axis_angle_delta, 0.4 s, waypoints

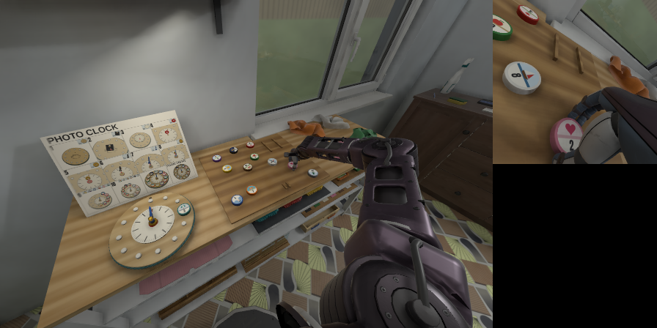R 520 -528 21, 0 -1 -100, 85 -52 0, 44, tips 13 9 105, 20 65 106, 5 66 105, -8 34 56, -18 32 51. Base. Camera 123 -45 555, 64 -37 -67, -50 -87 0

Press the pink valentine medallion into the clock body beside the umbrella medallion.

position: 0.0 -0.1 1.3; gripper: 3.0; thumb: 0.0 1.3 -0.2; index: -0.1 -0.8 -0.1; middle: 0.0 -0.5 -0.1; ring: 0.0 0.0 -0.2; little: 0.0 0.1 -0.1
base: 0.0 0.0 0.0
